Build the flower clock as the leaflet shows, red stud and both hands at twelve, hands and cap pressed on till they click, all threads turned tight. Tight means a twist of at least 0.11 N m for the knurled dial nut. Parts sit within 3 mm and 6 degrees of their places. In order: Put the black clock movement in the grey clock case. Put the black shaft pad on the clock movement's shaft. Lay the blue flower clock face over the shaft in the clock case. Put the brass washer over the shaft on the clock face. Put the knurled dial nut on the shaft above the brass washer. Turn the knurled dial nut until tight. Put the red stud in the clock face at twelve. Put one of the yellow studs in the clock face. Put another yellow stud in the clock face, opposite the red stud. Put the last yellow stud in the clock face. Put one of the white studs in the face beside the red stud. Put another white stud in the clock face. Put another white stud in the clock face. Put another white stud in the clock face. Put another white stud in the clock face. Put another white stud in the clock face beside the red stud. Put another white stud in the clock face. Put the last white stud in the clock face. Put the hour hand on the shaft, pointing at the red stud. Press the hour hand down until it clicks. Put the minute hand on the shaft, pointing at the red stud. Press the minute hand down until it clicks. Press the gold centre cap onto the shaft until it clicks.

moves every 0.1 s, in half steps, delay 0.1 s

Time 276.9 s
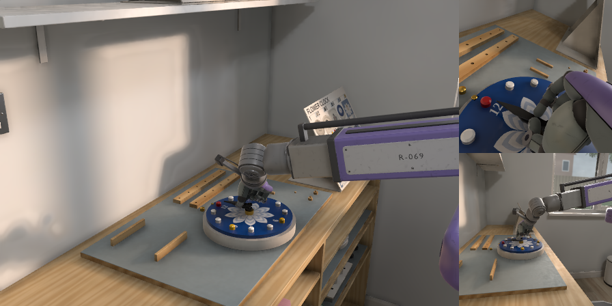C520 R511642542471594515546500589000t519539604i519557604m507533573r492529566l483531558e538590497

R500500500
hold
hold
R502502501
R502504501
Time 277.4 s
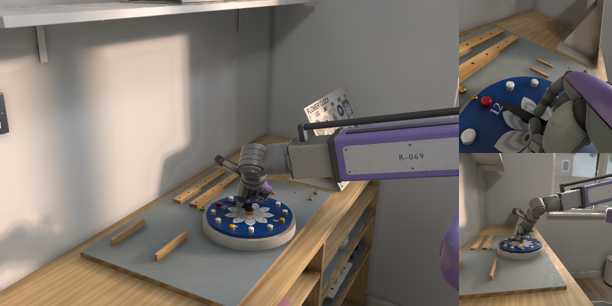C520 R511642542471594515546500589000t518539604i519557604m507533573r492529566l483531558e538590497

R502504501
R503504499
R503506499
hold
R502506501
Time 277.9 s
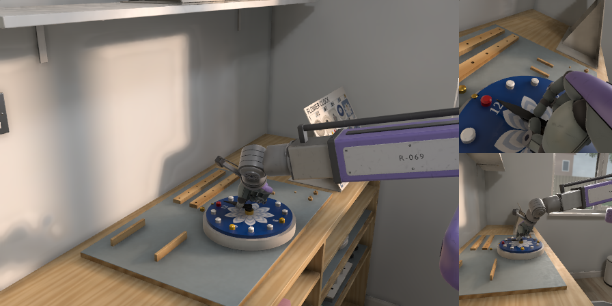C520 R511643542471594515546500589000t519539604i519557603m507533573r492529566l483531558e538591497

hold
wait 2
Rt500502499i500499500r500500499
Rt500499500i500501500r500500499l500500499
R503490499r499500500l500500499
R503474499498500496500t500499500r499500500l500500501
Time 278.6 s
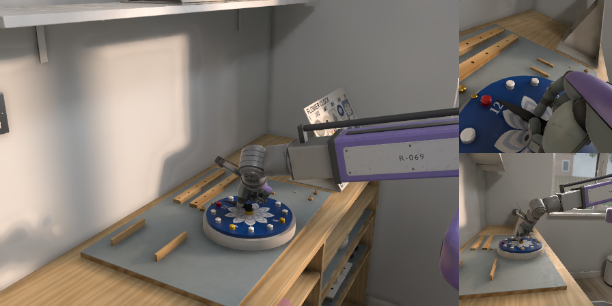C520 R511643542471594515546500589000t519539604i520557603m507533573r492529566l483531558e538591497

R506472499485500471500i500502501m500500503r500500503l500500502
R511482495471502442500t499499500i499502501m500502508r500502505l500499506
R515494491474500452500m499503509r500501506l500500505
R520500487487500477500m499503509r500502505l500501508
R520504492m500501503r500501503
